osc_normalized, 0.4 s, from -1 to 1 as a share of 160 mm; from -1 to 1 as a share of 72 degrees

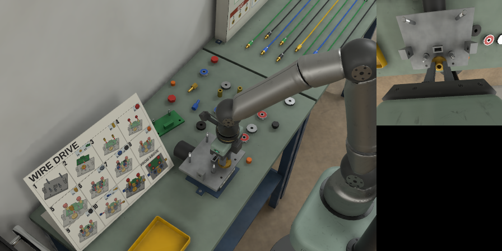R 404 143 127, 0 0 -100, -1 -100 0, 18. Base. Camera 46 836 1249, 37 -51 -78, -82 -57 -1

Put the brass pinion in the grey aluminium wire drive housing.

[0.000, 0.000, -0.061, 0.000, 0.000, 0.000, 1.00, 0.000, 0.000, 0.000]
